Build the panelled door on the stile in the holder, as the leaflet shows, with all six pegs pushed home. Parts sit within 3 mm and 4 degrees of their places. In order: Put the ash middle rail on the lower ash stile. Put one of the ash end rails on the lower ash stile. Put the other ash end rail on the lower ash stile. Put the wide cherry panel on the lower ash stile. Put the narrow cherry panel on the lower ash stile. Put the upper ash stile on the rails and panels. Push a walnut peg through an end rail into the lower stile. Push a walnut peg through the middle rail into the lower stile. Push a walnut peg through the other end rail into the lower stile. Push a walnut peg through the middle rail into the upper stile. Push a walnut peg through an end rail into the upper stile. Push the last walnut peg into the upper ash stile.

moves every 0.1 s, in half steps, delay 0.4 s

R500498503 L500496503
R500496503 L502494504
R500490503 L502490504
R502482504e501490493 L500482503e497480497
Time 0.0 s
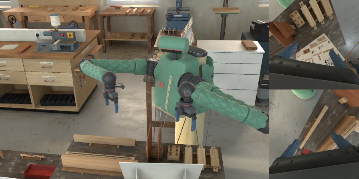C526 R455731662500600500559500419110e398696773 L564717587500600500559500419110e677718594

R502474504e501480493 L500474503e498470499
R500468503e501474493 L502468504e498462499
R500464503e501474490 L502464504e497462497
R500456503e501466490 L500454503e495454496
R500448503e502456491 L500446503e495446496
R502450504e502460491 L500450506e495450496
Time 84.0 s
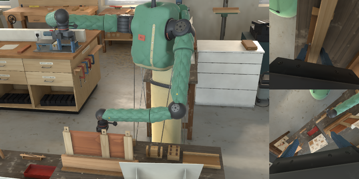C526 R388638686500600500583500445110e344612800 L438797662500600500485500401038e561721639

L503456500
L503426487
L506408465e500464463
L507400443e503454456
L507402430e503454456
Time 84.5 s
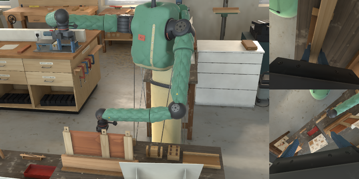C526 R388638686500600500583500445110e344612800 L438794662500600500485500401024e561720638

L508406426e505454460
L508406426e505454460
L508406428e501452462
L507406427e500452463
L504404427
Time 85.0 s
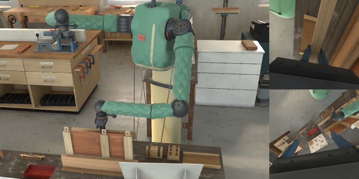C526 R388638686500600500583500445110e344612800 L439771647500600500485500401024e564710628

L504404427
L501402430
L500402432
L495404432
L490406431
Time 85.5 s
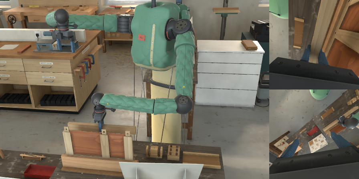C526 R388638686500600500583500445110e344612801 L440747629500600500485500401024e567697618

L488420422
L488446409
L493476410
L496496421e481478492
L500506453e483488496
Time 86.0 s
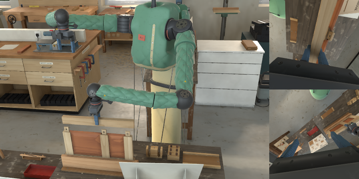C526 R388638686500600500583500445110e344612801 L438724610500600500485500401024e565685611

L503502481
hold
hold
hold
hold
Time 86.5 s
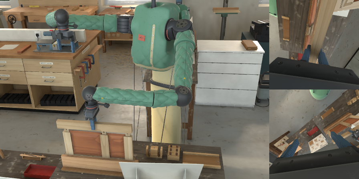C526 R388638686500600500583500445110e344612801 L437723593500600500485500401024e563680609

L507496519502502501500
L510496537
L511500543
L509504536
L507512522
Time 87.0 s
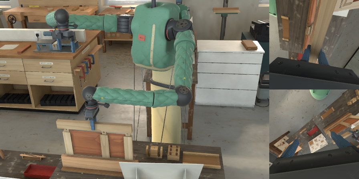C526 R388638686500600500583500445110e344612801 L437723595500600500485500401024e563680609

L504516508
L503518500
L503518500
L504518501
L503518503
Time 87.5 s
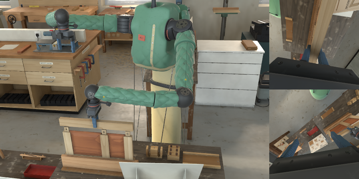C526 R388638687500600500583500445110e344612801 L438726602499600500484500401024e565684610

L503518503
L503520503
L503520500
L503514500
L503506500
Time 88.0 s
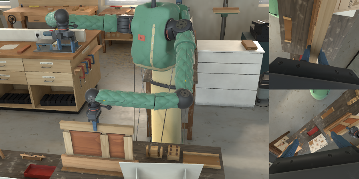C526 R388638686500600500583500445110e344612801 L438732602499600500484500401024e565686611

hold
hold
L503496500
hold
hold
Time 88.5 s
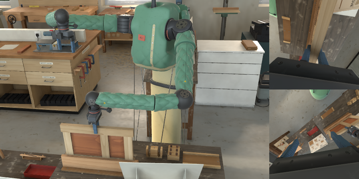C526 R388638687500600500583500445110e344612801 L438735602500600500484500401024e565687612

hold
hold
L504494501
hold
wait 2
L502496501500500500520
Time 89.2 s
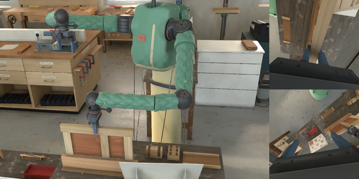C526 R388638686500600500583500445110e344612801 L438735602500600500484500401024e565687612

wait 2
L504498501
L504496501
L504476501
L504450501
L515426504502496501500
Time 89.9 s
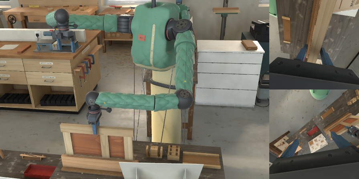C526 R388638687500600500583500445110e344612801 L438735602500600500484500401044e565687612

L531416510504490498500
L561434518505478494500
L586466526508470491500e550486487
L602490529509466489500e568478485
L606496530512464489500e577468484
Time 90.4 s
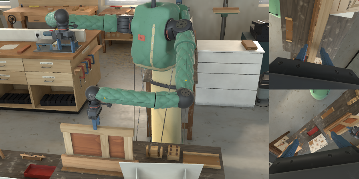C526 R388638686500600500583500445110e344612801 L441722603500600501488501401044e567683610

L608502531512462489500e580466486
L608506531512462489500e581484498
L609514532510462488500e582504509
L612520535513462488500
L611528534512464489500
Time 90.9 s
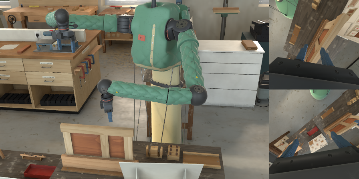C526 R388638686500600500583500445110e344612801 L465718610506599510518509402044e588677606

L609534532512466489500
L605542531509468489500
L603550530509468489500
L597558528509468489500
L591562525511468491500
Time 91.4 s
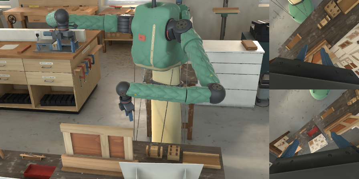C526 R388638687500600500583500445110e344612801 L492724619510597522549514414044e613678611

L590568521511466491500
L584570516511466491500
L573570510509466489500e552498526
L569572506509464489500
L561570502509462489500
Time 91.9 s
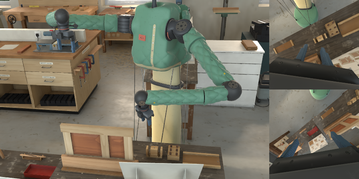C526 R388638686500600500583500445110e344613801 L517740626510594534573516434044e637679621

L557570501510462488500
L551568499509464489500e524520528
L548570496511464491500
L546570495511464491500
L542568491509464489500
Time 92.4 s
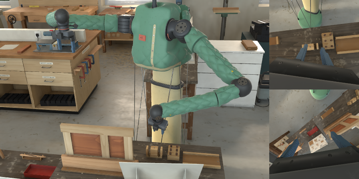C526 R388638686500600500583500445110e344613801 L534759627507589545592512462044e650678628

L536564491508466491500
L532560490508468491500
L526552491506472492500
L519540493505478494500
L513524498502486494500
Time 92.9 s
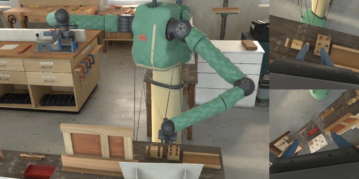C526 R389638686500600500583500445110e344613801 L545777625498584554600506494044e656681635

hold
L502498501
hold
hold
hold
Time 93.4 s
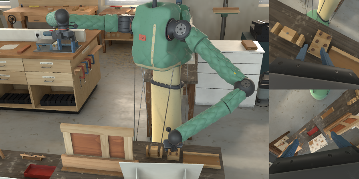C526 R389638686500600500583500445110e344613801 L549786624494582557599500511044e657684637

hold
L497498503
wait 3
L502512501500500500481
L502530501
L500536503502500501500
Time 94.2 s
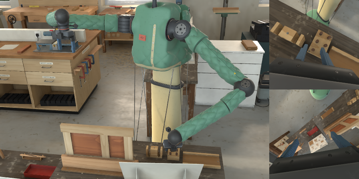C526 R388638686500600500583500445110e344613801 L549786624494582556599500511044e657684637

L500532503
L500518503
hold
hold
hold
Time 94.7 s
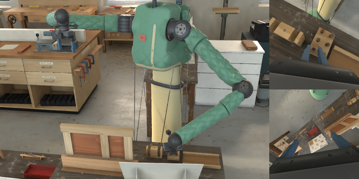C526 R388638686500600500583500445110e344613801 L549793624493582557599501511025e655688638

L502498501500500500475
hold
hold
hold
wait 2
L500492500
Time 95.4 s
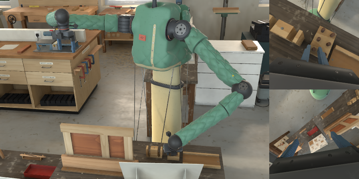C526 R388638686500600500583500445110e344613801 L549794624493582557599501511012e654688638

L500472500
L499450502497500500500
L497440500492502501500
L494442498483502501500
L491458495473504501500
L485474493466504500500
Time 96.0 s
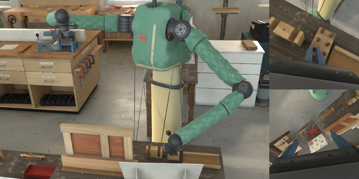C526 R388638686500600500583500445110e344613801 L549790624493582557599501511012e656686638

L481484492463504500500
L481486489461504503500
L479486488459506502500
L478486489459506502500
L472486489459506502500e487508494
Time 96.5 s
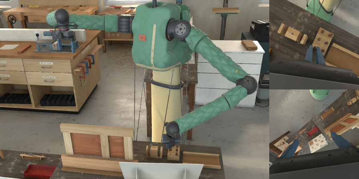C526 R389638686500600500583500445110e344613801 L546780622495593536600503507012e660679637

L472490489461504503500
L468492488459504502500
L464494490460506500500
L457498489459506502500
L450506491459506502500
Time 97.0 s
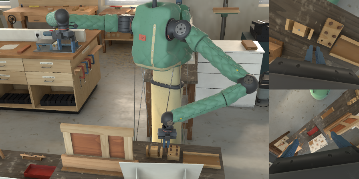C526 R388638686500600500583500445110e344612801 L540778618494600500600506501012e660679637

L440514491459504502500
L427516490459504502500
L416516491459506502500e418576501
L410510492460506500500e411572500
L403504491459506502500e404572502
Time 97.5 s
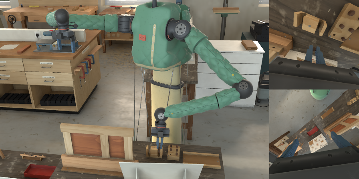C526 R388638686500600500583500445110e344612801 L527779614493594466600506494012e652690638

L404498492459504502500e404568505
L403492494459504502500e400562504
L406488493462504502500e402554504
L419488494467504501500e414542503
L442490498476504501500
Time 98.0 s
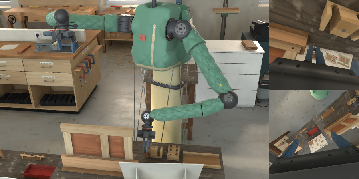C526 R388638686500600500583500445110e344613801 L504781611490576435599503488012e631708638

L469492500
hold
L503498500
hold
hold
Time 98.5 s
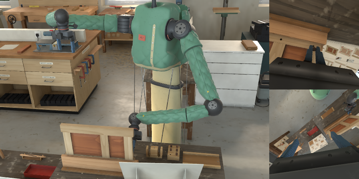C526 R388638686500600500583500445110e344613801 L485779610487557419599500484012e614717639

hold
L501498498
L504500498
hold
hold
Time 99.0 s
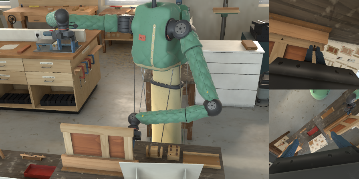C526 R388638686500600500583500445110e344613801 L485779610487558419599500484012e614717639

hold
hold
L504512493
L507524485
L506524481497500500500
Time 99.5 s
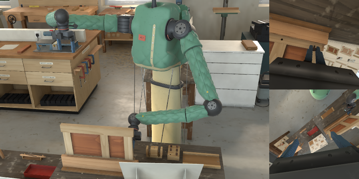C526 R388638686500600500583500445110e344613801 L485779609487558419599500484012e614717639

L503510481
L501502483500500500500
L500498482
L500498479e488492490
L498498477e486492488
L498498477
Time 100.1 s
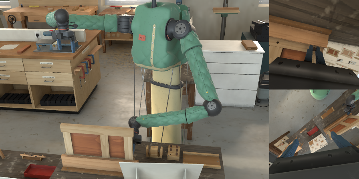C526 R388638686500600500583500445110e344613801 L486784605487557419599500484012e614717639

L498498480
L500496487
hold
hold
hold
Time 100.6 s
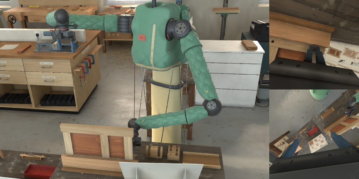C526 R388638686500600500583500445110e344612801 L485784600487557419599500484012e613716638

L503498500500500500500
hold
hold
hold
hold
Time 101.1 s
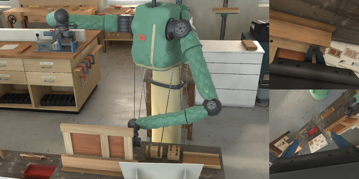C526 R388638686500600500583500445110e344612801 L485784600487558419599500484012e613716638

hold
hold
hold
L502496501500500500519
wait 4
L505494515499500502500
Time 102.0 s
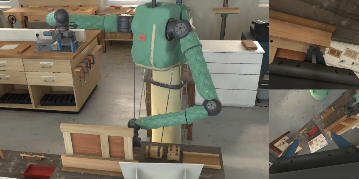C526 R388638686500600500583500445110e344612801 L485784600487558419599499484020e613716638

L511488536
L523486541510498501500
L536486528524496499500
L545488515534494497500e533472486
L548492509538494498500
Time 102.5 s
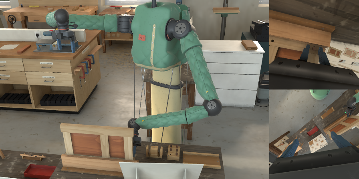C526 R388638686500600500583500445110e344612801 L486783603487557419599500484031e614716639

L546492505538496498500
L546492505538496498500
L547490506540494500500
L549492507540494500500
L552492507538494498500e534464484
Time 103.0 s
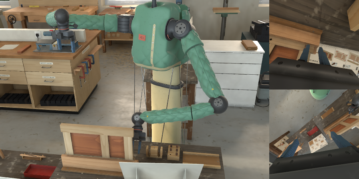C526 R388638686500600500583500445110e344612801 L496781608491577437599503488031e624710637

L552492507538496498500
L552492507538496498500
L556492508538494498500
L558492510538494498500
L562494511538494498500
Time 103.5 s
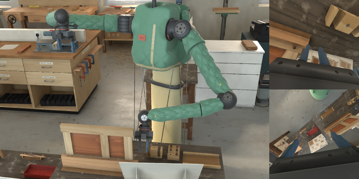C526 R388638686500600500583500445110e344613801 L508779609493594467600505494031e635701635

L569500511538496498500
L579504515538496498500
L586510516540494500500
L589516518538494498500
L588518523538496498500
